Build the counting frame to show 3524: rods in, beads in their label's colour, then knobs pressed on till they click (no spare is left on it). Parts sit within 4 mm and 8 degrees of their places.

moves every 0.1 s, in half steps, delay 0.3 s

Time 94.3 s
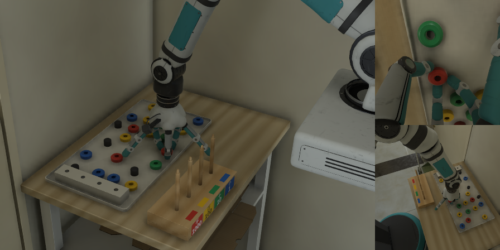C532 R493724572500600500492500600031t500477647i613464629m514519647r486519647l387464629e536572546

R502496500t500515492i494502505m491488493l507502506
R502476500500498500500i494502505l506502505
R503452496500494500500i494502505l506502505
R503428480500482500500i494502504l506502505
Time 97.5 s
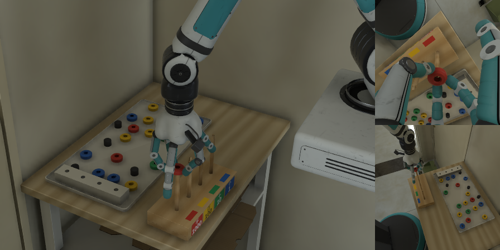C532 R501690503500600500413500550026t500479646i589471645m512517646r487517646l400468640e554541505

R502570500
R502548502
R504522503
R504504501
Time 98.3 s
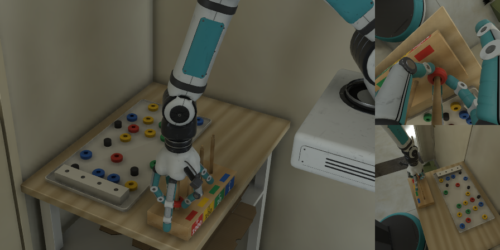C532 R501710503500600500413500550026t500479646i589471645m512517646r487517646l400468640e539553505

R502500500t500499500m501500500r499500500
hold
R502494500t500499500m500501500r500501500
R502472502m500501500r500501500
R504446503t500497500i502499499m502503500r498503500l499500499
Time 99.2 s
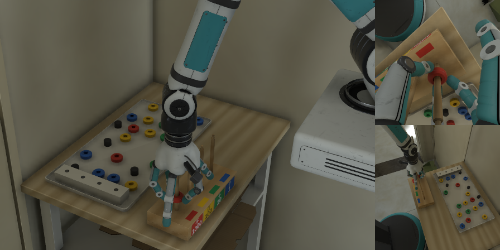C532 R501705503500600500413500550032t500477646i590471645m514519646r486519646l400468640e543549505

R461456557500470500500i511496491
R448484577500468500500l496499496
R442508588500466498500
R440524590502464500500i502499498
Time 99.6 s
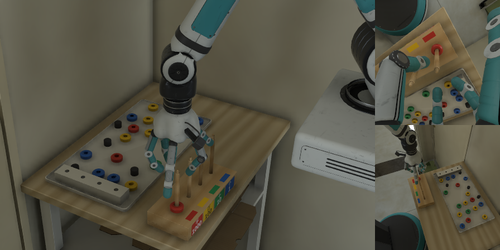C532 R498684508499600500407499538052t500465646i606466635m520527646r480527646l391465633e557539508

R442536588502464500500
R445540585502464500500
R445546583500464502500
R445550583500464502500
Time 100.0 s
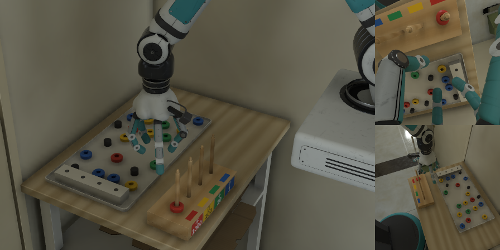C532 R486686524500600500401500516053t500465646i612464630m520528646r479528646l391465633e550544515

R447554581502462502500
R448556577502462502500
R450556573502466502500
R455556568502468502500
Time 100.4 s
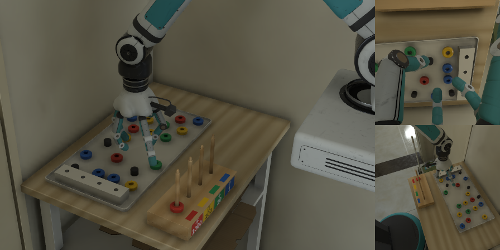C532 R473697542500600499401500489053t500465646i612463629m520528646r479528646l391465633e538557525

R465550553502474502500
R476538535502480502500
R489518517
R499504504500498500500
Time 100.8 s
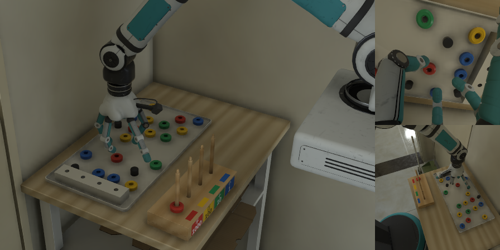C532 R461711560500600500408500460053t500465646i612463629m520528646r479528646l391465633e528577535

R502498500500500500500
hold
R502502500t500501500m499499500r501500500
R504524501t500505500m497496500r503497500
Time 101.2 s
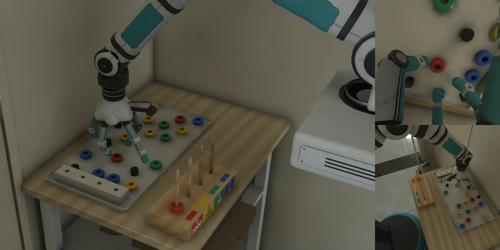C532 R459715563500600500411500455053t500465646i612463629m520528646r479528646l391465633e527580537

R502544500t500508500m495493500r505494500
R502542500t500510500m494491500r506492500
R502526500t500503500m499498500r501498500
R504512501t500505498i499501502m497496498r502496498l498499498
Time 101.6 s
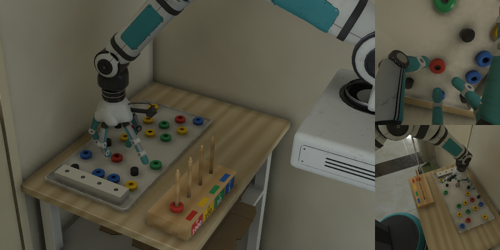C532 R459718563500600500411500455048t500468646i612463629m519526647r481526646l391465633e525584537

Rt500501500i501500500m499499500r500499500l496499496
R502498500t500503501m498497501r502497501
Rt500503501
Rm498498500r503497500
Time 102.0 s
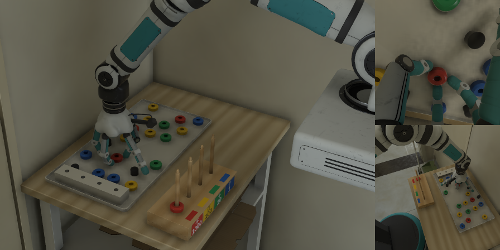C532 R459724563500600500411500455034t500476646i613463629m515520646r485521645l391465633e524587538

R504496501t500505498i499500501m497497498r503497498l497499497
R509482493500506500500t500510494i495502505m494492495r506493495l500499500
R515464482500512500500t500515491i494502505m492489493r508489493l504501503
R528448464500520500500t500509495i493502506m496494496r504492496l506502505
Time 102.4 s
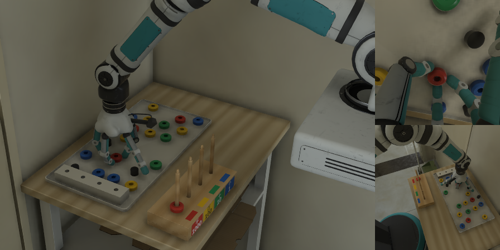C532 R459724563500600500411500455030t500477647i613463629m514518647r486519647l391465632e524586537

R540442448500528500500i494502505m499498499r503490495l506502505
R546440436500532500500t500508496i494502505m500502501r504488494l506502505
R549440433500532500500t500509495i494502505r505486493l504501503
R551442431500532500500t500511494i496501503m498499499r506485492
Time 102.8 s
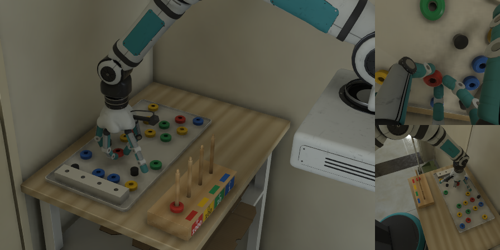C532 R463716557500600500406500465023t500480645i606465635m509511643r487521646l395466636e528575533

R553444431498534500500m496494496r505485492
R553444431498534500500m496494496r506484492
R553446429498534500500
R551446429498534500500t500512494m497499499l501500501
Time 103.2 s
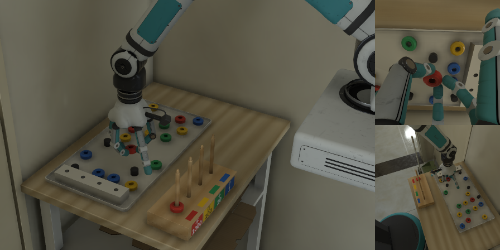C532 R473703542499600501401499489023t500481645i600467640m509512643r487520646l399467639e536559524

R551448429498534498500m498501500
R553448429498532498500
R554450427500532500500
R553452429500532500500m497500499r509484491
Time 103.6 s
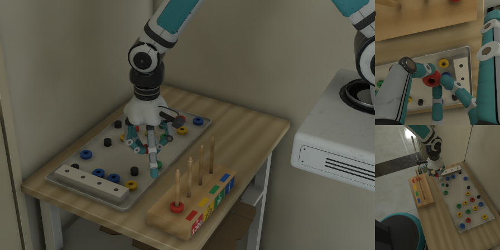C532 R484692527499600500401499515021t500481645i600467640m508509641r485519646l400467640e547546515

R551458433498532500500
R543470444498526500500
R533484457498520498500
R518494476
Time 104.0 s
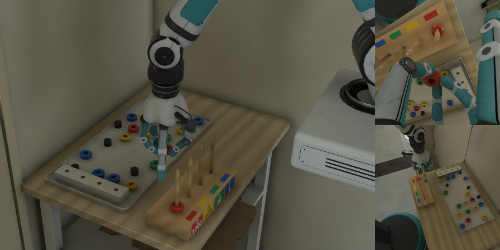C532 R495681511499600501408499539022t500481645i600467640m507511642r485519646l401467640e560537508

hold
hold
R504498503
R504498501t499511494m497500499r509483490
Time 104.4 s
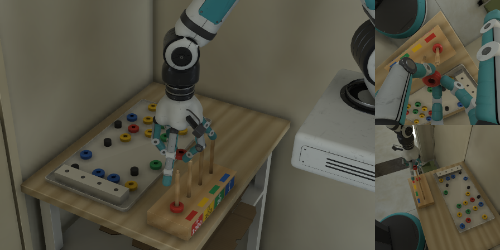C532 R501679503500600500413500549022t500481645i600467640m507511642r485519646l401467640e564536505

R500506498
R497516495
R495522495
R497522495
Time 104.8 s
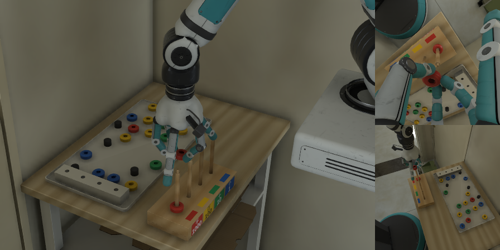C532 R501679503500600500413500549022t500481645i600467640m507511642r485519646l401467640e563536505

R498520498
R500522498t499511495m498500500r510483490
R500524500
R502528500
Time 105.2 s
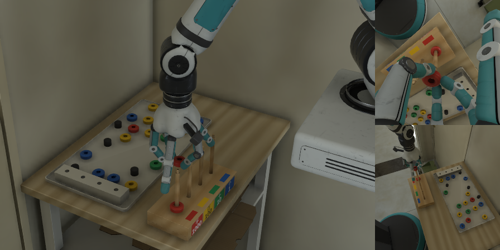C532 R500684502500600500413500549022t500481645i600467640m507511642r485519646l401467640e558538505

R504542501
R504558501
R502572500
R502576500t499511494r511483489
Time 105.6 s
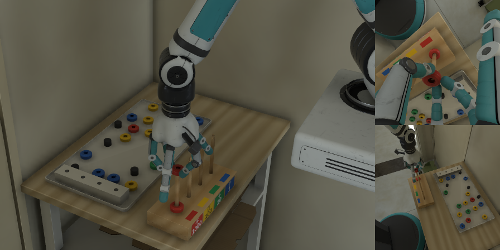C532 R499690502500600500413500549023t500480645i600467640m507512643r485519646l401467640e553542504

R502564500
R504544501
R504522503t499511494m499498499r510484490
Rt499512494
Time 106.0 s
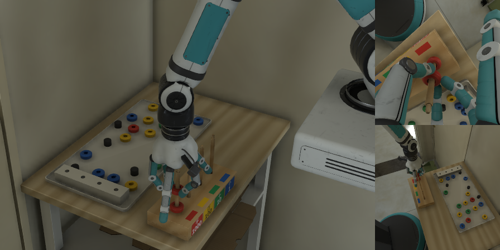C532 R499706502501600500413501549023t500480645i600467640m507513643r485519646l401467640e541551504

Rt499512494
Rt499512494
Rt499512494
Rt499512494
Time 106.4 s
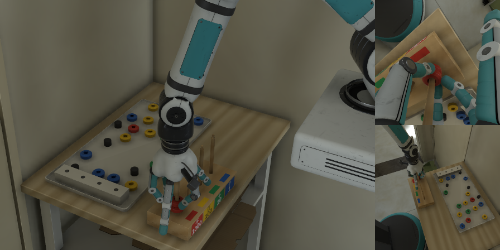C532 R499710502500600500413500549022t500480646i600467640m508512643r487519645l401467640e539554504

Rt499512494
Rt499508496m499499499r505489494
Rt500502499m499500500r501497499
R502500500t500499500m500501500r499500500
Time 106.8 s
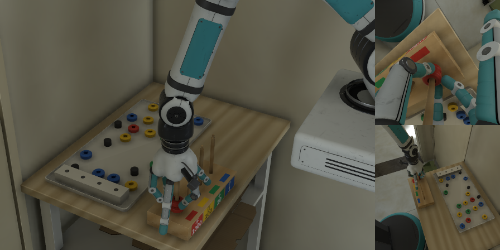C532 R499710502500600500413500549022t500480646i600467640m508512643r487519645l401467640e539553504

Rm500501500r499501500
R504492501t500499500m501501500
R504468501m501501500r499501500
R502440502t500497499m502503500r498503499
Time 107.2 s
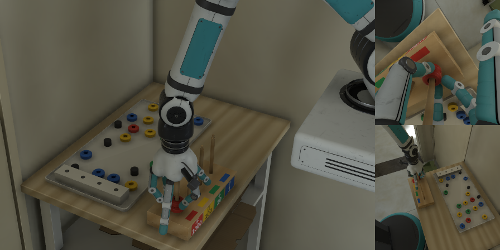C532 R499710502500600500413500549025t500478646i600467640m509512643r486520646l401467640e539554504

R503414509t500492499i505498496m507509501r495506500l494498496
R503402521t500489501i509497493m509513503r493508501l493498495
R503406545t500491501m508511503r495506501
R503422571i505499496m506507502l496499497
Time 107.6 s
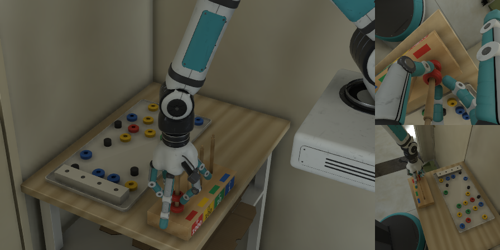C532 R499704502500600500413500549028t500477646i600467640m510514643r485522645l401467640e543549504

R502446591i504499496m503504501r500500501l496499496
R502468604500498500500i505499496l496499496
R503484610502486500500
R503496612502476500500i503499497
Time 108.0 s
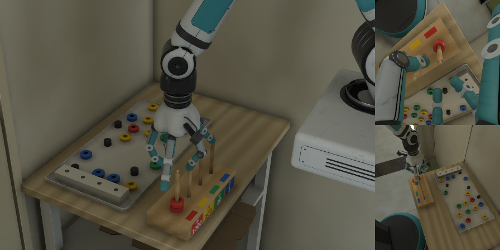C532 R500683513500600500413500549053t500465647i608465634m519527646r479529646l394465635e560537511

R503506612502470500500
R503512612502468500500
R503516612502468500500
R505522610502466500500
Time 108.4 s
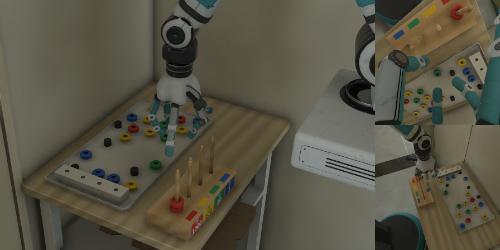C532 R500680534500600499409500541053t500465647i612464630m520528647r480528647l395466636e561538518

R505526610502466500500
R504530608502468500500
R504534606502468500500
R504536604502466500500
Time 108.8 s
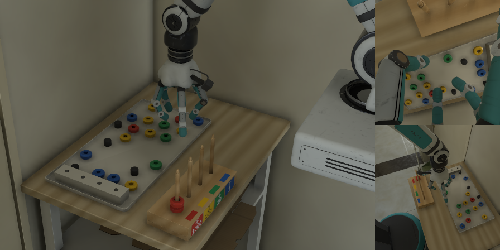C532 R500685561500600499401500514053t500465647i612463629m520528647r480528647l395466636e557544533

R502540604502466500500
R503544602502468500500
R503548600502468500500
R504552596502468500500
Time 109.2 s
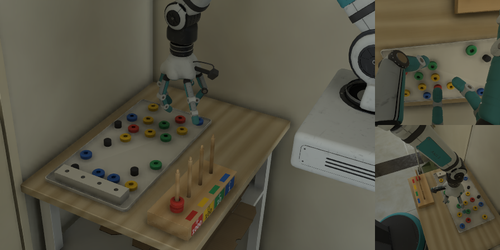C532 R501691581500600499400500492053t500465647i612463629m520528647r480528647l395466636e554551543

R503560587502468500500
R501562573502470500500
R501554547502478502500
R502542525502486502500
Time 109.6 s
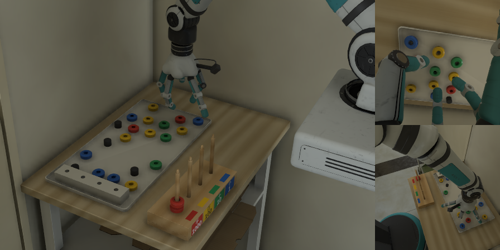C532 R501704606500600500406500466053t500465647i612463629m520528647r480528647l395466636e550567560

R503520509502492500500
hold
hold
R500498498
